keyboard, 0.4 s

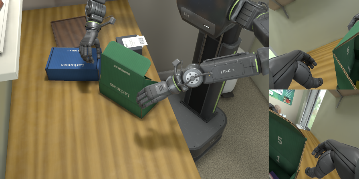R -153 785 886, 19 91 -38, -46 -25 -85, 36, tips 13 15 105, 18 64 105, 3 64 105, -11 64 102, -23 66 92. L 51 783 669, -35 91 22, 89 24 39, 36, tips 13 -15 104, 18 -64 106, 4 -63 105, -10 -64 102, -23 -66 92. Base. Camera 958, 1 74 67, 100 -1 0

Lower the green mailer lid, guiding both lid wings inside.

R> d5 r4 w1 q5 z11 thumb 0 -6 0 index 0 5 0 middle 0 5 0 ring 0 6 0 little 0 6 0 L> d25 r5 w28 q5 z12 thumb 0 6 0 index 0 -6 0 middle 0 -6 0 ring 0 -5 0 little 0 -5 0
